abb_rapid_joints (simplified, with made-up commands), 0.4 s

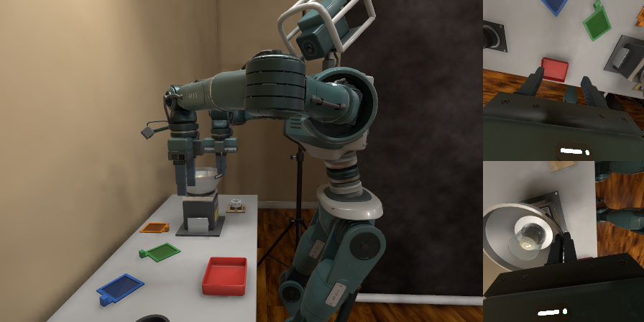R joints 84 17 -86 107 -95 95 -2, 376 -2 202, 1 -1 -100, -100 -2 -1, 4. L joints 101 62 -99 113 94 -89 51, 415 280 237, 0 2 -100, 1 -100 -2, 72. Torso joints 448. Base. Camera 220 909 425, 9 -98 -19, -100 -9 -1
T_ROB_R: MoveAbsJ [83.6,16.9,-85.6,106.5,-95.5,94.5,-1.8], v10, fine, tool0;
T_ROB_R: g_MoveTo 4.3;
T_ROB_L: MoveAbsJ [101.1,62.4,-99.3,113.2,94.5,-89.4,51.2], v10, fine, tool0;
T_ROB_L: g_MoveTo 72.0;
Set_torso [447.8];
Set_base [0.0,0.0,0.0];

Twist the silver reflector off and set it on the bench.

T_ROB_R: MoveAbsJ [83.6,18.4,-85.7,107.2,-95.0,94.5,-8.4], v20, fine, tool0;
T_ROB_R: g_MoveTo 0.0;
T_ROB_L: MoveAbsJ [101.2,62.3,-99.3,113.3,94.5,-89.4,51.3], v10, fine, tool0;
Set_base [-0.1,0.0,0.0];
